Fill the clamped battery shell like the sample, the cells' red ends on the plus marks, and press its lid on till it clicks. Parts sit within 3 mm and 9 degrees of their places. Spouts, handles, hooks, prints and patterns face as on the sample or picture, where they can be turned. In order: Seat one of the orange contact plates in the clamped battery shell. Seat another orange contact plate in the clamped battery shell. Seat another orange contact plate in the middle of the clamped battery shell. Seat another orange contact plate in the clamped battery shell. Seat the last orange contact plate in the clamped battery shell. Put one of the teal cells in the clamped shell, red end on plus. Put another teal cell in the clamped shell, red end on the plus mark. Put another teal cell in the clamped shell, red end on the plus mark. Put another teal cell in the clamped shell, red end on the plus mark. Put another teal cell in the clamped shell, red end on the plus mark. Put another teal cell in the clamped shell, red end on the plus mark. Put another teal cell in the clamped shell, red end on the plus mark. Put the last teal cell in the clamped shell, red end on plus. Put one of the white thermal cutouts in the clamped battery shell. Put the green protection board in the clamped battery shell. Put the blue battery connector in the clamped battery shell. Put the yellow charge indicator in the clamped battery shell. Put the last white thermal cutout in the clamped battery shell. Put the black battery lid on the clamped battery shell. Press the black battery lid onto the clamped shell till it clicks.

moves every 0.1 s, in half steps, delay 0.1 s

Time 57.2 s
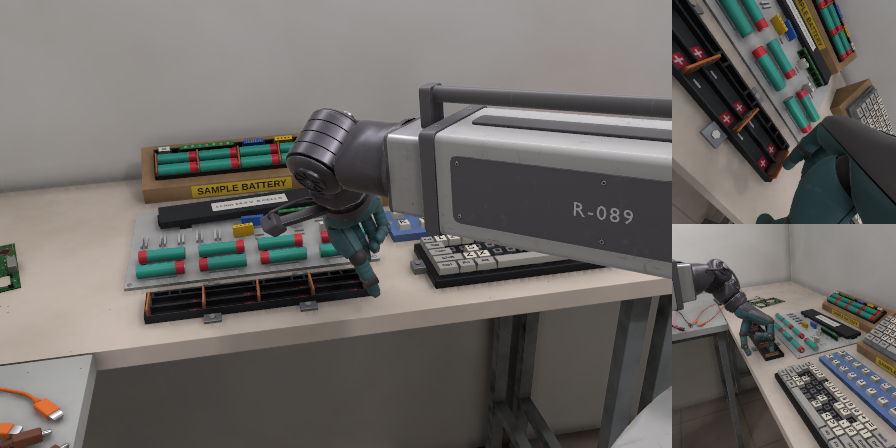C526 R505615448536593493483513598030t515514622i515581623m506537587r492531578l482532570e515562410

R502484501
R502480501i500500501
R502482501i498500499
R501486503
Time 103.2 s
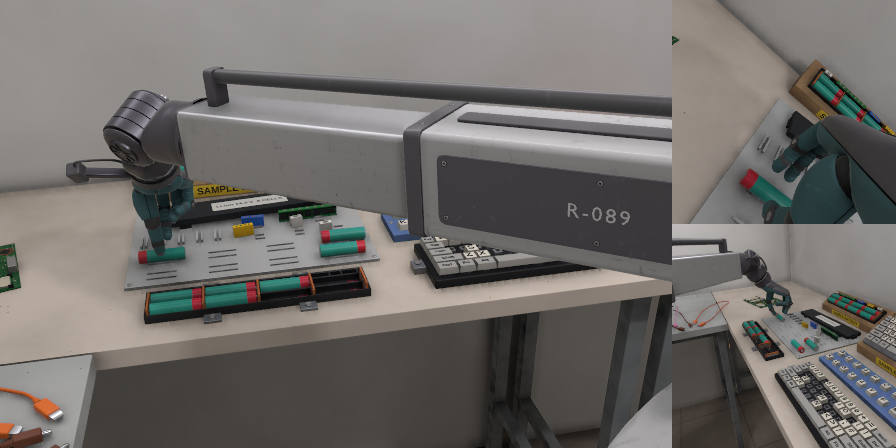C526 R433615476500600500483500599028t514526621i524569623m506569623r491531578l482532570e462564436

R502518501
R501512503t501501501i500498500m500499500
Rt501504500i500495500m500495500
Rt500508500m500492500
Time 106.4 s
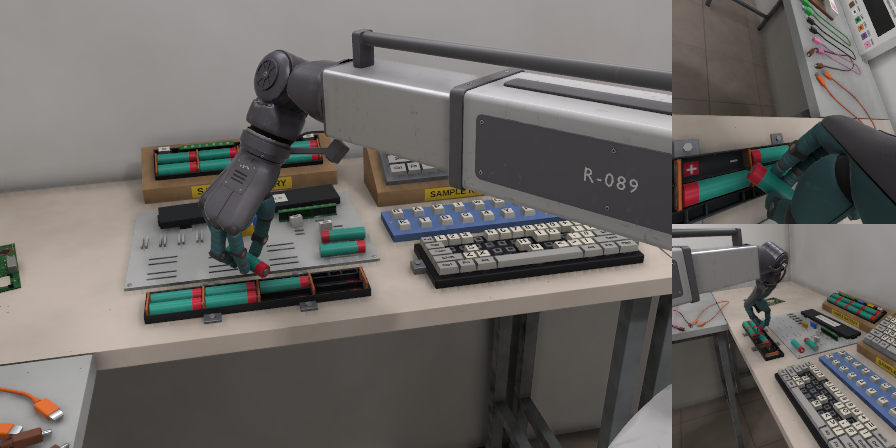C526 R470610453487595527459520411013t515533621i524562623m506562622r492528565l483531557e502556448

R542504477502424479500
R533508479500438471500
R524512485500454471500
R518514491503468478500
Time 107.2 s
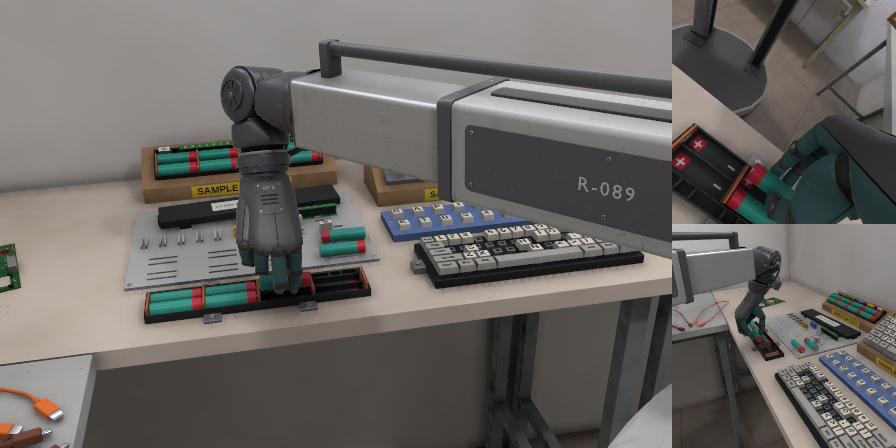C526 R479615447495597524518524405013t515533621i524562623m506562622r492528565l483531557e492559445

hold
hold
R502502501
R502504501499500497500
R501508503
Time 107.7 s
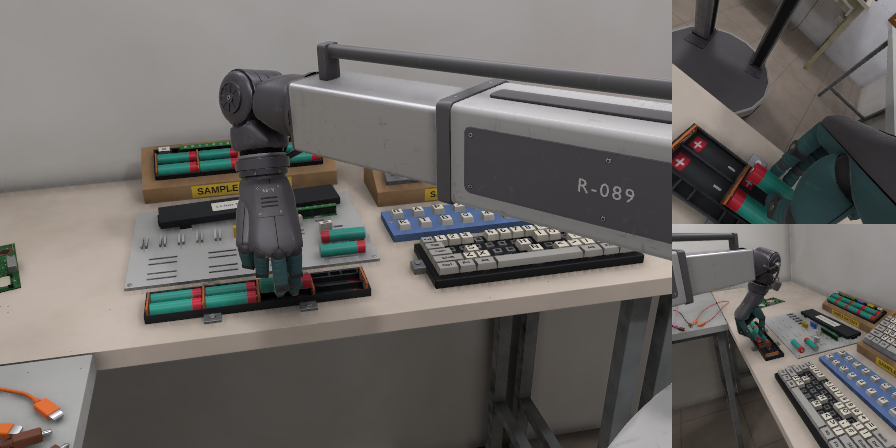C526 R479615447496597524518524405013t515533621i524562623m506562622r492528565l483531557e491559445

R499510502
R502512501
R502510501
hold
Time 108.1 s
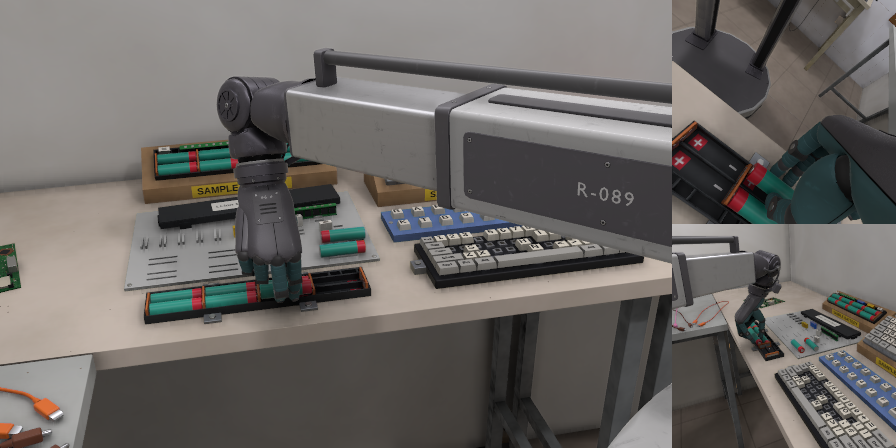C526 R479617447496597524518524405013t515533621i524562623m506562622r492528565l483531557e491561445

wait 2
Rt500508497i499496499m500496498
Rt499500500i500499500m500499500r500500501
Rt500499500i500501500m500501500r500500501
Ri500501500r500500499
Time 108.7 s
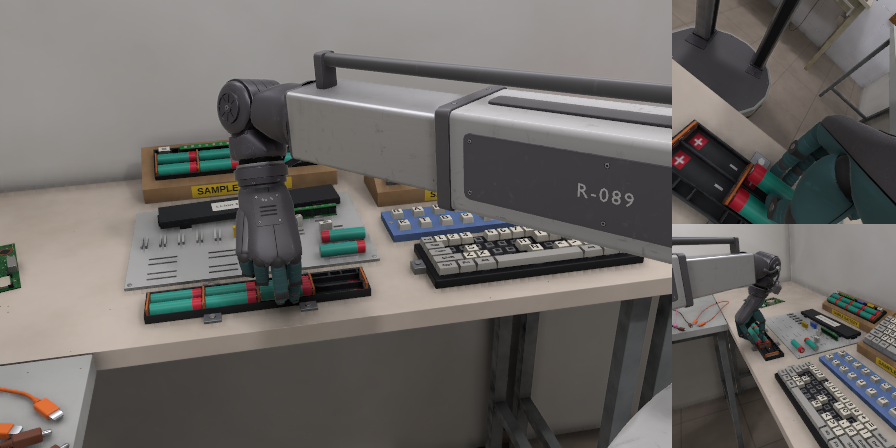C526 R479617447496597524518524405016t514532622i524562623m506563623r492528566l483531557e491561445

Rt501500500i500501500m500501500r500500499
Rt500499500i500502500m500502500
Rt500496500i500504500m500504500
Ri500503500
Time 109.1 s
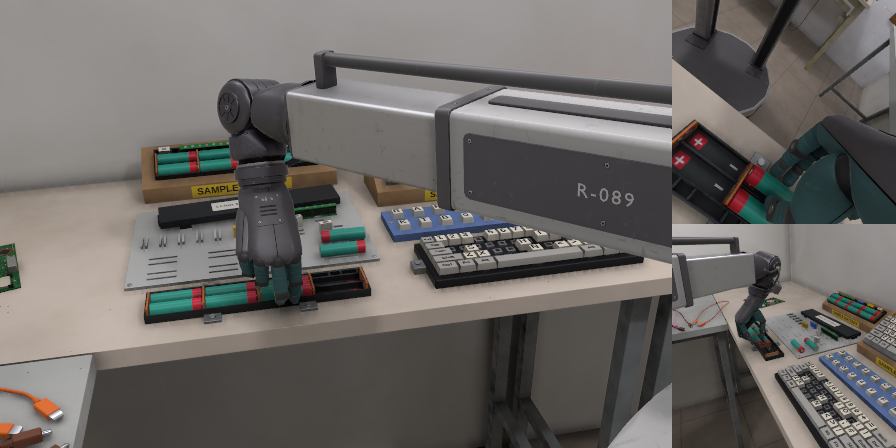C526 R479617447496597524518524405018t515531622i524564623m506564623r492528565l483531557e491561445

hold
Rt500497500
R501492503t500497500
R501480503
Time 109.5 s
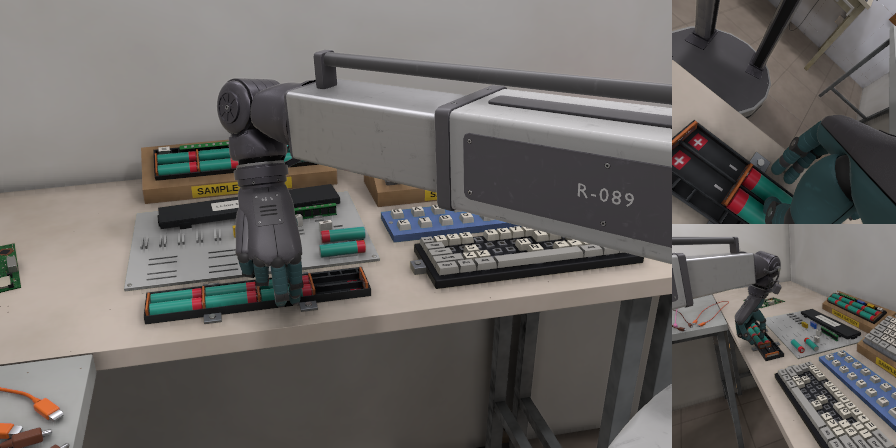C526 R479617447496597524518524405024t515528621i524566623m506567622r492528565l483531557e491561445

R503472502m500501500r500500503l500500503
R503472502501504503500i500501500r499501506l500499505
R504478508499512509500i500502500m500501500l499501509
R507486512496522514500t500500501m500501500r500500505l500500506
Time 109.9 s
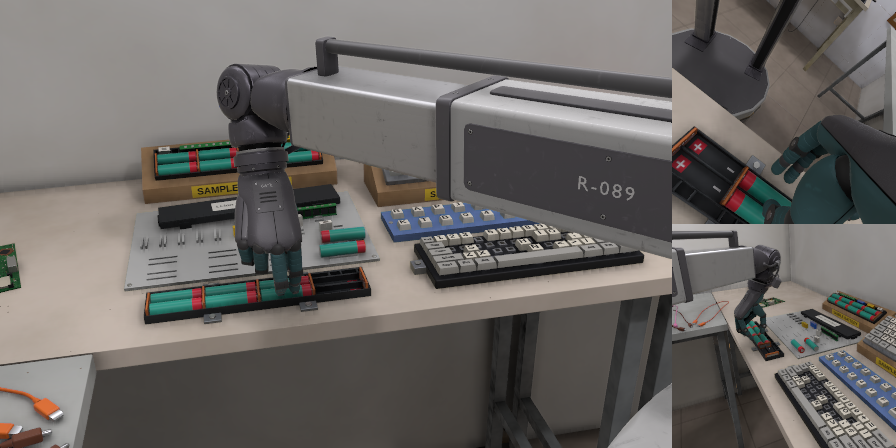C526 R480611448494597524513524404026t515527621i524567623m506568622r492529571l483530562e493556445

R512494515496534521500r500501503
R516498520498550528500r500501503l500501502
R519500522500564526500r500501503l500501502
R518500527498576521500l500501502
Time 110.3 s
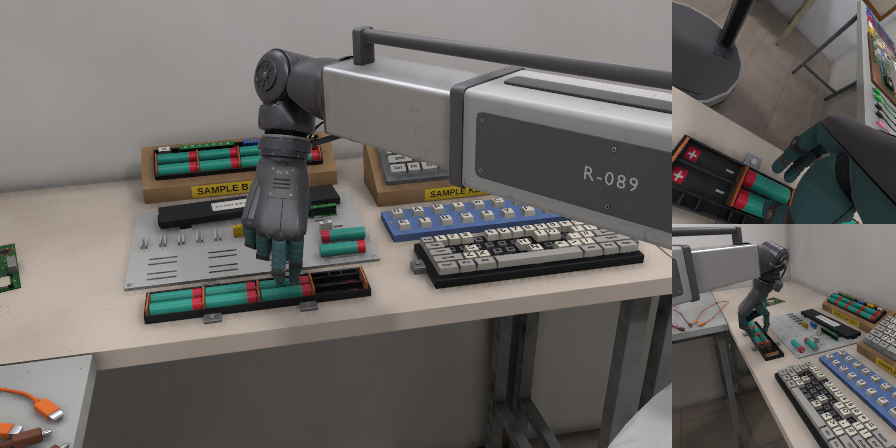C526 R482611451487596525476521405027t514527622i524568623m506568622r492530575l482531566e509556448

R517500528497586512500r499501503l500501505
R518500531493592503500
R517500533488594497500l500501502
R516500534482594495500l500500501
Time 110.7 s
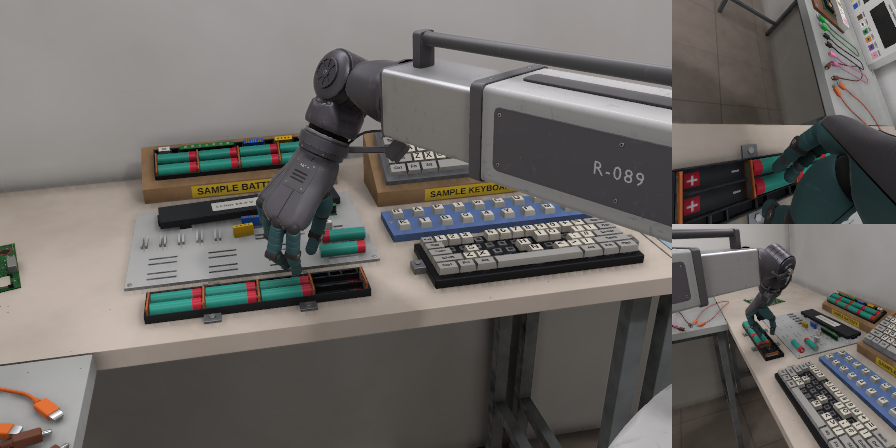C526 R485611457498597526427516433027t514527622i524568623m506568622r491531578l482532570e520557446

R516500534478594497500
R519500537480594501500
R519500537482594505500
R520498535487592508500
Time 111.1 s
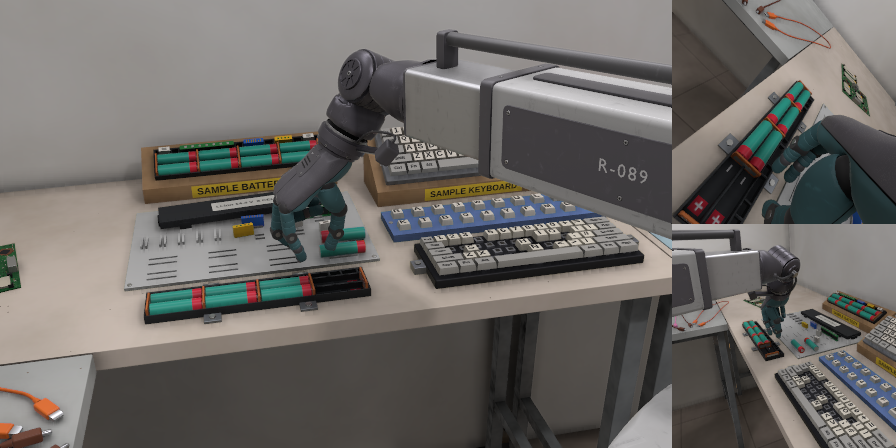C526 R490611464511599504401511502027t514527622i524568623m506568622r491531579l482532570e527557446

R521498533494592508500
R522500532500592507500
R521500530504592505500
R519500529507590504500
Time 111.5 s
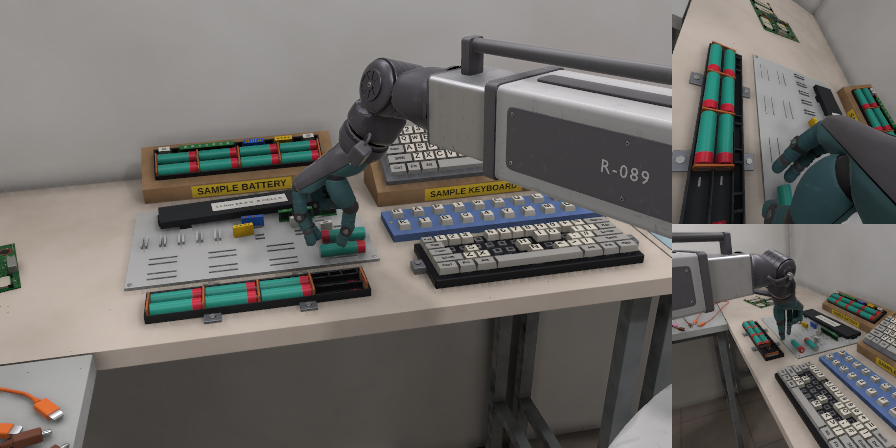C526 R493610470505600496418507557027t514527622i524568623m506568622r491531579l482532570e530558438

R517502528507582504500
R515504524508574503500
R513506520507560500500
R509510516506544499500
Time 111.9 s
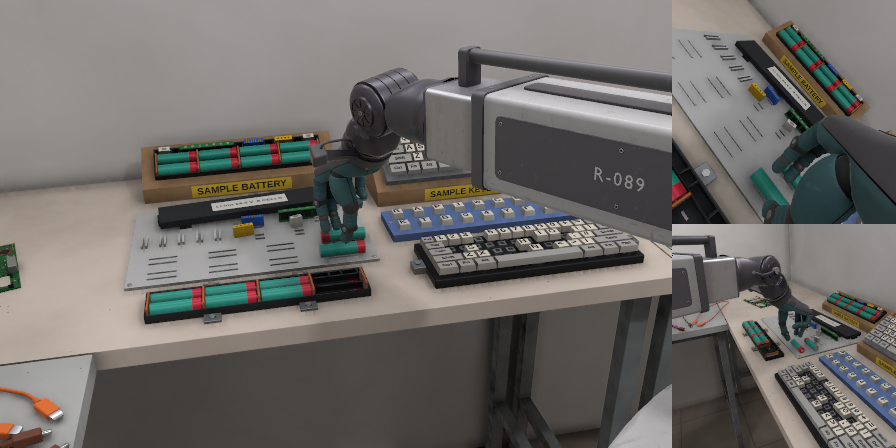C526 R497611476499600498468501595027t514527622i524568623m506568622r491531579l482532570e526560433

R505510511503528499500
R503508507503516499500
hold
hold
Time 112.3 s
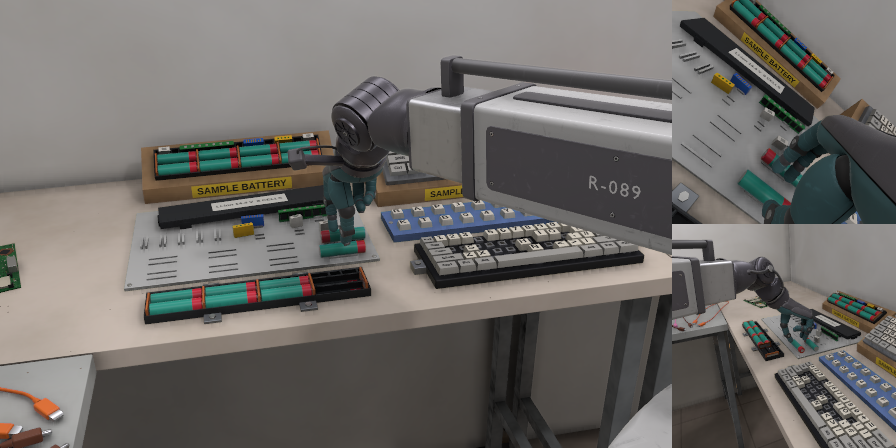C526 R498613477499600500481500598027t514527622i524568623m506568622r491531579l482532570e523561432

hold
R502508501
R502516501
R502522501
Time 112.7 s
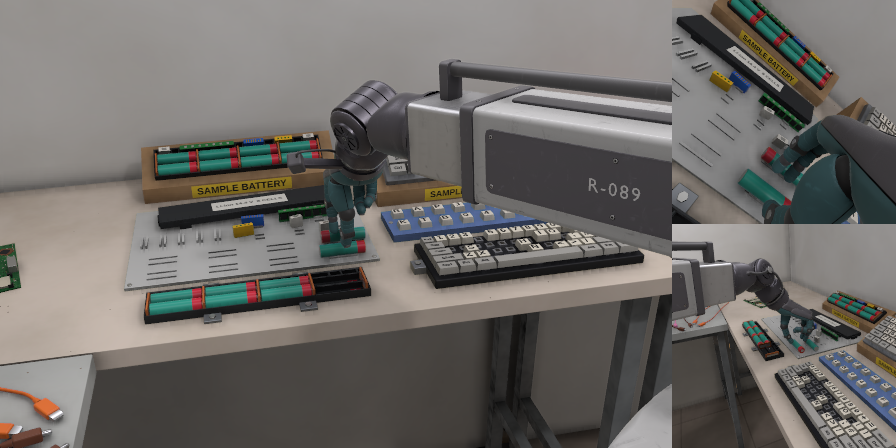C526 R498615477500600500481499598027t514527622i524568623m506568622r491531579l482532570e523563432

R501524503
R501518503
R501512503
R500506500
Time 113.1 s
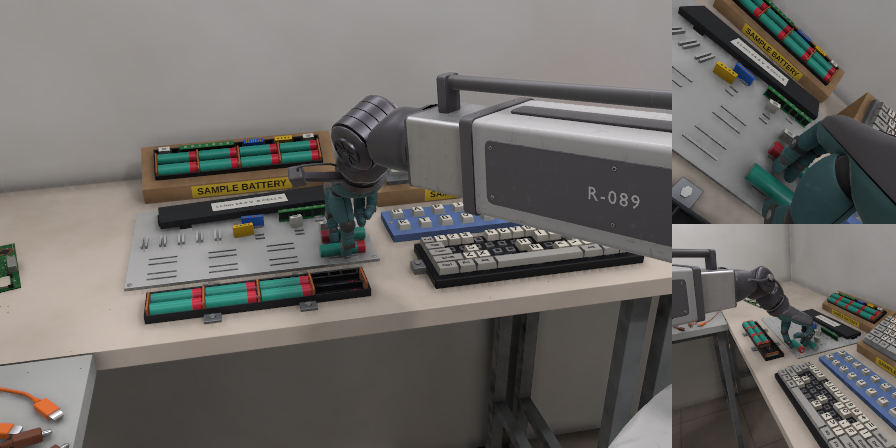C526 R498618477499600501481499598027t514527622i524568623m506568622r491531579l482532570e523566432

hold
R502500501
Rt501502500m500499500
Rt501505500i500496500m500496500
Rt500505500i500493500m500492500
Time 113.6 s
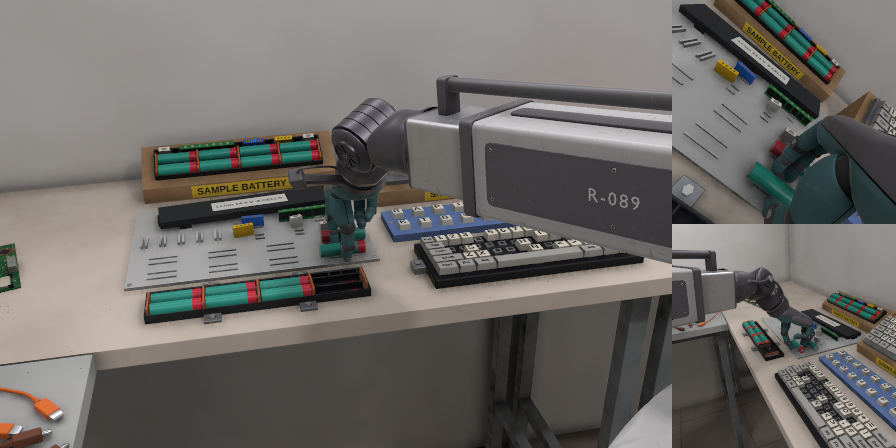C526 R498618477500600500481499598024t515528622i524568623m506567622r491531579l482532570e523566432

Rt500505500m500496500
Rt500505500m500496501
Rt500500499i499500500m501500500
Rt501506497i499497499m500496498r500500498l501500500
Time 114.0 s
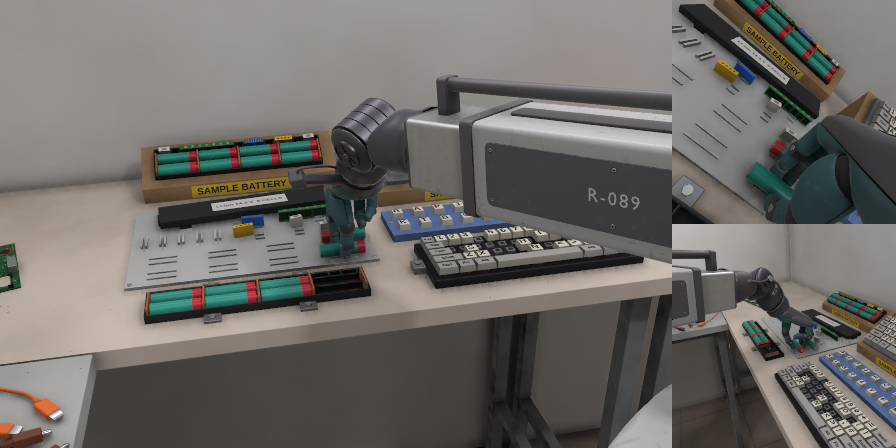C526 R498618477500600501481499598016t515532622i524563623m507563623r491531579l482532570e523566432

Rt501513495i499493498m500493496r501499496l501499497
R501498503t502518494i499491498m499491496l502499496
R501484503r500499496
R501470498498500499500t501516494r500499496l502500496
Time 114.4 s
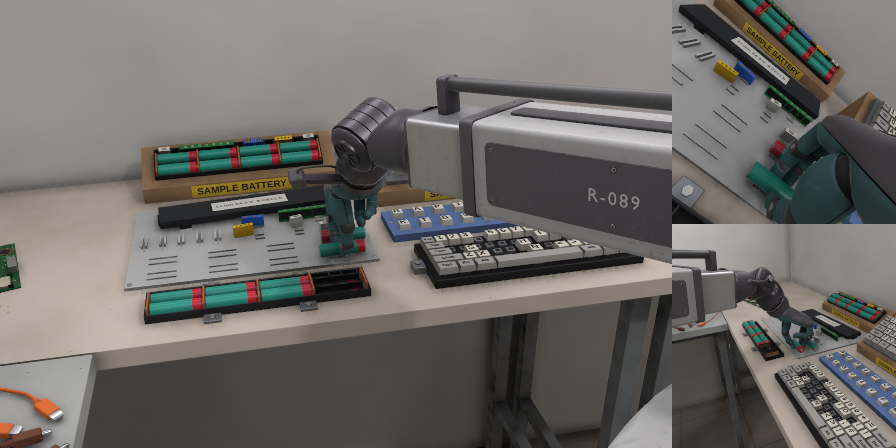C526 R498617477500600500481499598013t515534621i524562623m506562622r492530575l483531566e523565432

R499468483497500498500i498491498r500499496l501499496
R495474463496500499500r500499496l501499496
R491490434491500499500r500499496l501499496
R490504414487500498500i499492498r500499496
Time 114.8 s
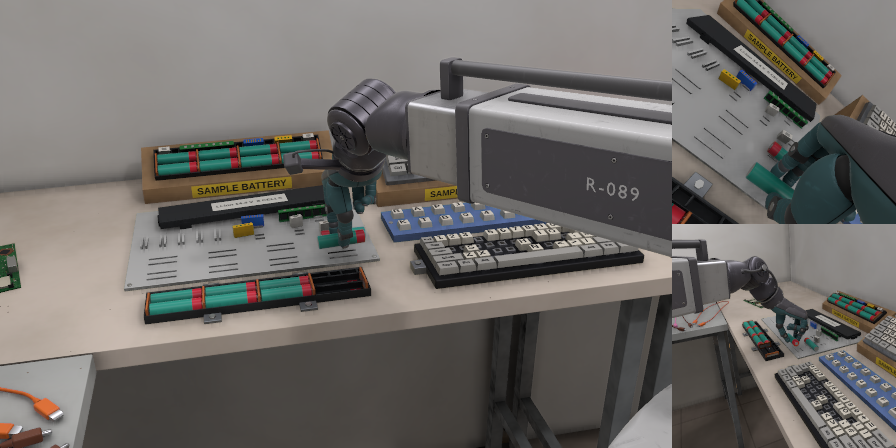C526 R497612469501600497481503598013t515534621i523562623m506562622r492529571l484530561e522560426

R492510430489500498500
R494510458494500498500t502516494r500499496l500501498
R498508482
hold
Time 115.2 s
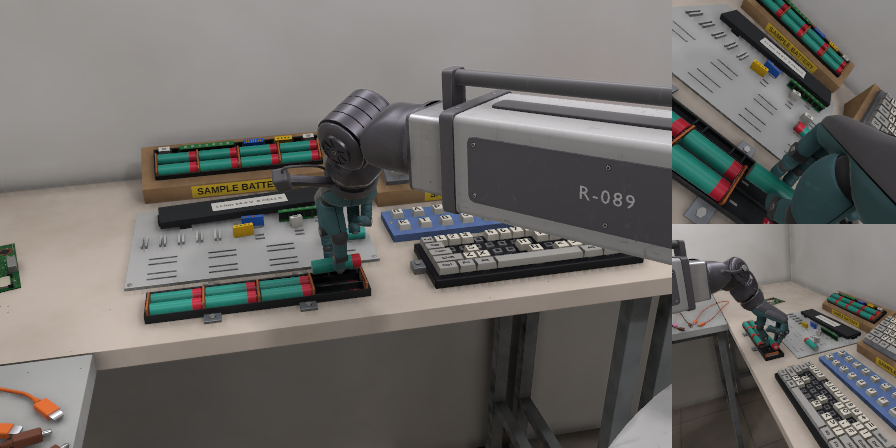C526 R496614458502600492482508598013t515533621i523561623m506562622r492528567l484530558e522561418

Rr500500497l500501499
hold
hold
R501502503498502503500
R502504504498502506500r500501498
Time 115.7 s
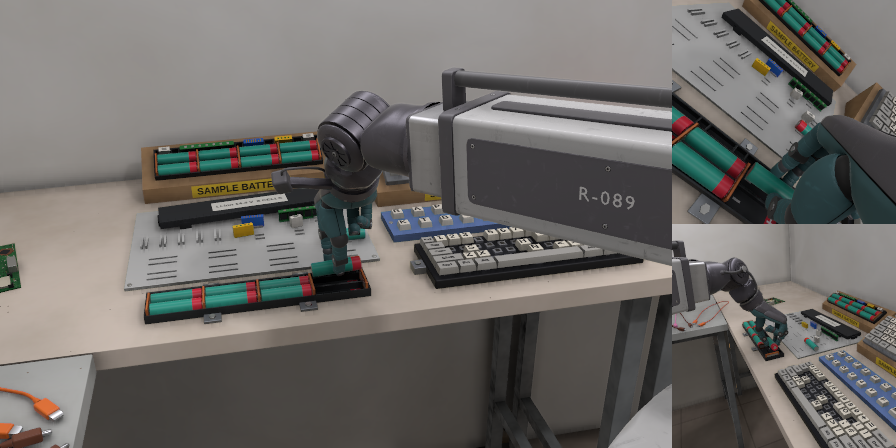C526 R495615458500600491482509598013t515533621i523561623m506562622r492528565l483531557e522561419

R502508504
R502512501
R502512501
R502508501
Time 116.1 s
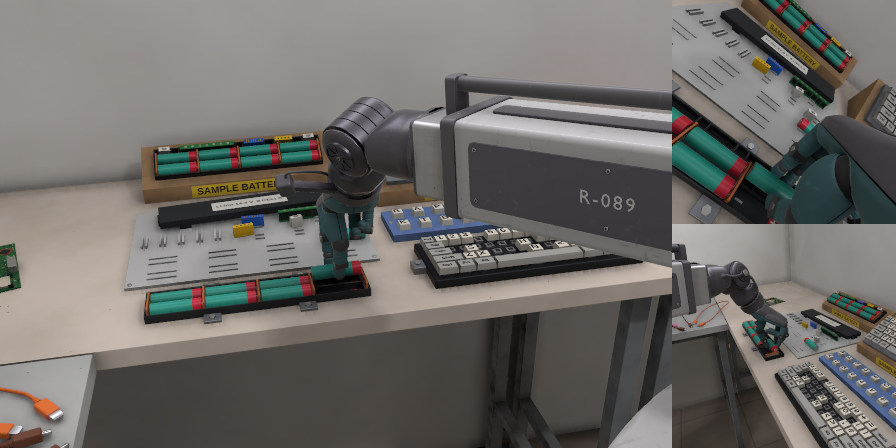C526 R496617458499600491482509598013t515533621i523561623m506562622r492528565l483531556e523562419

R501504503
hold
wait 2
Rt501508497i500496499m500496498
Rt500501500i500501500m500501500r500500501
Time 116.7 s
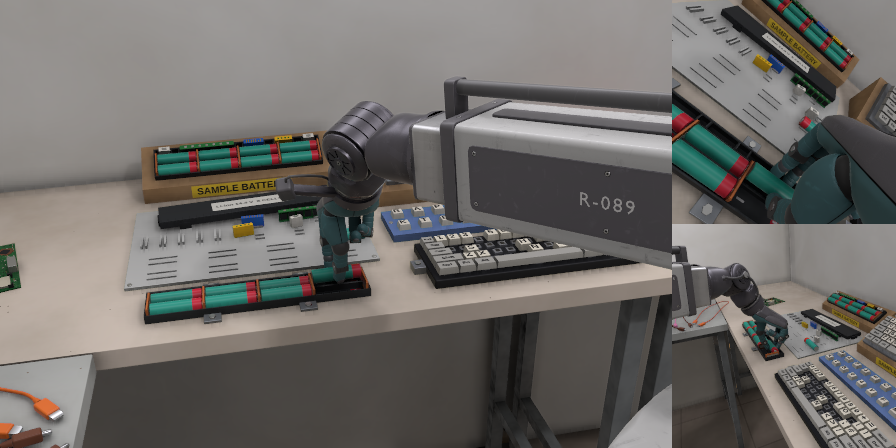C526 R496617458499600491482509598013t515533621i523561623m506562622r492528565l483531556e523563419

Rt500499500r500500501
Rr500500499
Rt500499500i500501500m500501500r500500499
Rt500499500r500500499
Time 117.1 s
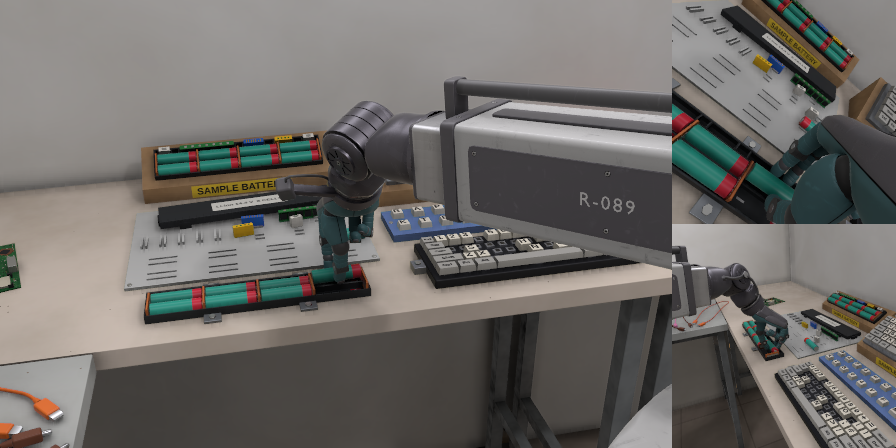C526 R496617458499600491482509598016t514532622i523563623m506563622r492528565l483531557e523563419

Rt500495500i500506500m500506500r500500503l499501504
Rt500494500i500506500r499502506l499500506
Rr499502509l499500510
Rl500500506
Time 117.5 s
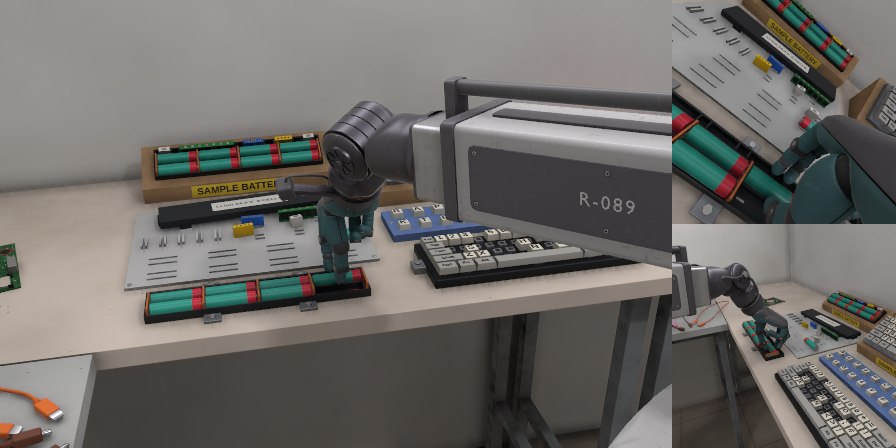C526 R496617458499600491482509598026t514527622i523568623m506568622r492529569l482532561e523563419

R502494501t501499500r500500505l500500506
R502484501r500501503l500500504
R501478506r500501503l500501504
R503478514
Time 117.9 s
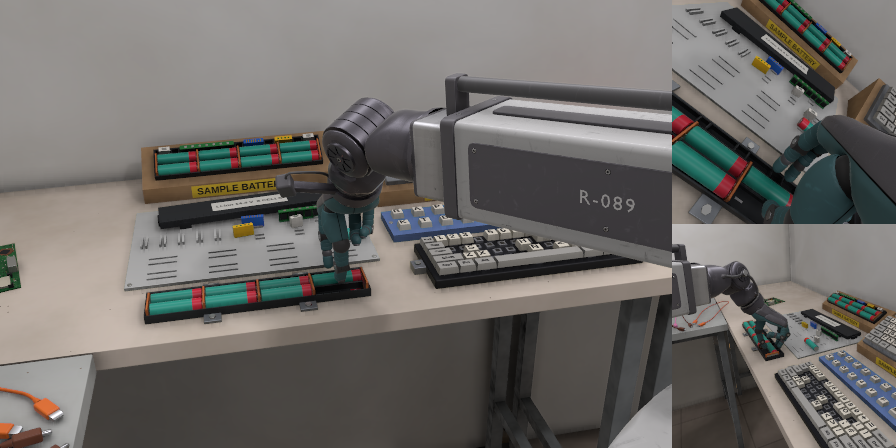C526 R496614458499600491482508598028t515526622i523570623m506569622r492531577l482531569e523561419

R504482534503500499500l500501502
R507488558504502501500
R510496579507500500500
R513502593508500498500
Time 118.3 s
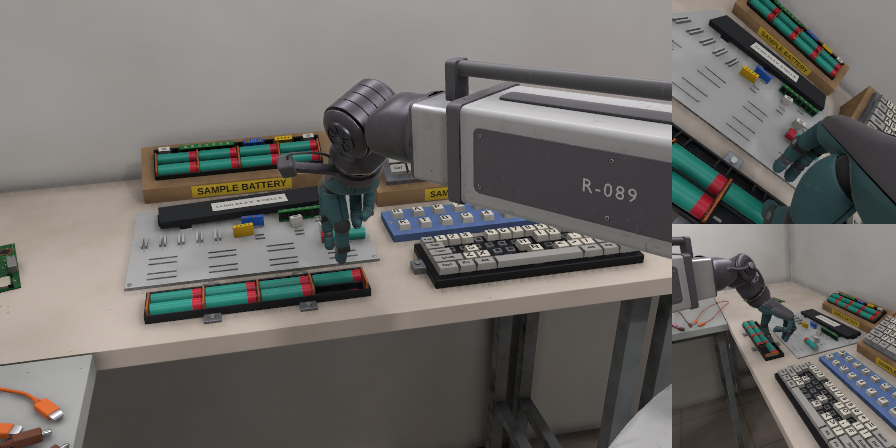C526 R497611469499600494482506598028t515526622i523570623m506569622r492531578l482532570e523559427

R511504592508500498500
R511506582507500500500
R508506560507500500500
R505504537
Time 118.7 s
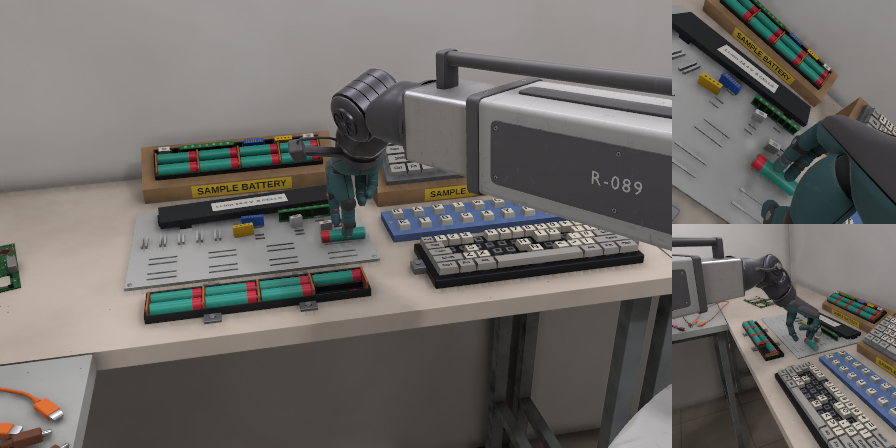C526 R499613486500600499482501598028t515526622i523570623m506569622r492531578l482532570e523561441

R502502516
R501502506
hold
hold
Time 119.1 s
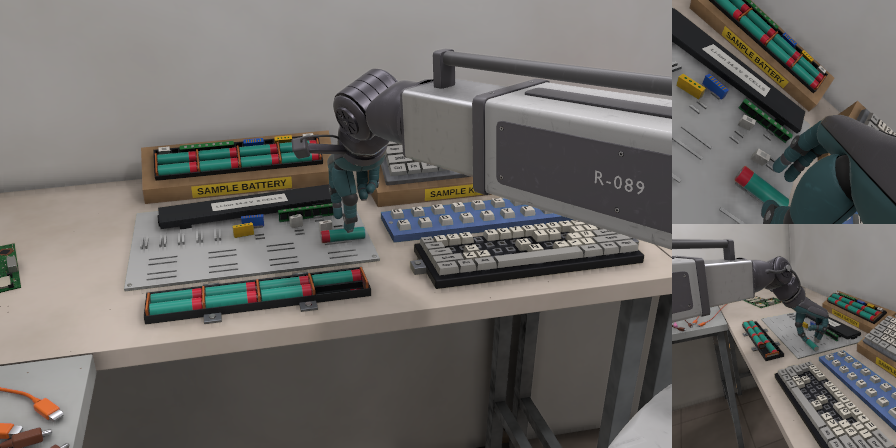C526 R499613488500600500483500598028t515526622i523570623m506569622r492531578l482532570e523561442

R500506500
R500514500
R502520501
R502524501
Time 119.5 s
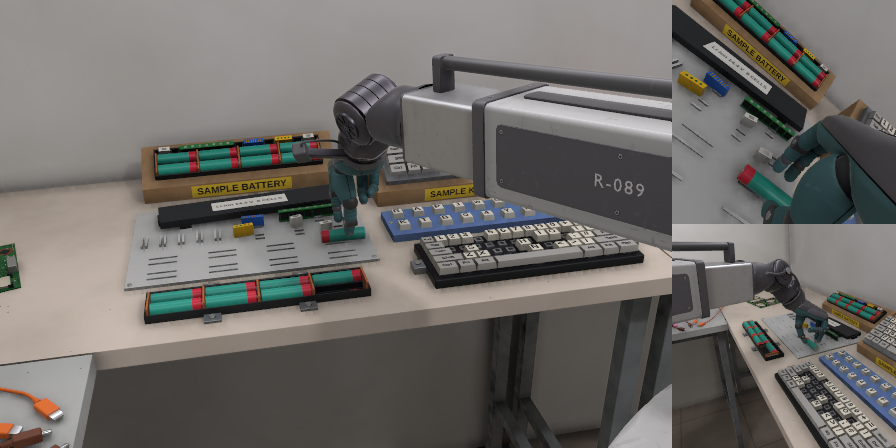C526 R499616488500600500483500598028t515526622i523570623m506569622r492531578l482532570e523564442

R502520501
R500512500t500501500
Rt500505500i500496500m500496500
R502502501t500508500i500493500m500493500
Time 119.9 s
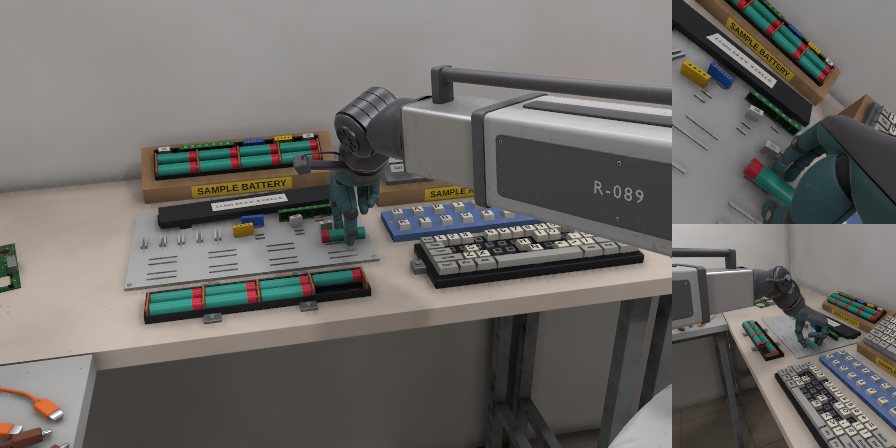C526 R499618488500600500483500598027t515527622i523569623m506569622r492531578l482532570e523566442

Rt500506500i500490499m500491500
Rt500503499i500499500m500499500r500500499
Rt501508497i500498499m500499498r500499496l501500497
Rt502515494i499496498m500496497l502499496
